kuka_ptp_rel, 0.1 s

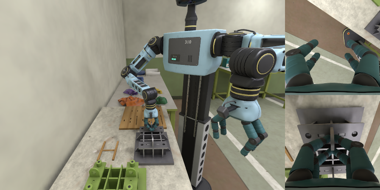R joints 38 33 -85 110 -137 81 122, 298 -68 90, -3 3 -100, -71 70 4, 0, tips 18 -8 130, 19 7 130, -19 5 129, -19 -4 130. L joints 82 81 -87 110 -93 87 -74, 422 379 311, 0 0 -100, -24 -97 0, 63, tips 19 39 131, 19 -40 131, -19 -40 131, -19 40 131. Torso joints 936. Base. Camera 838 455 583, -63 -70 -35, -73 68 -3

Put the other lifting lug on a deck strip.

R: PTP_REL {A1 -0.05, A2 -0.20, A3 -0.04, A4 -0.22, A5 -0.08, A6 -0.05, A7 0.02}
L: GRIP(62.7)
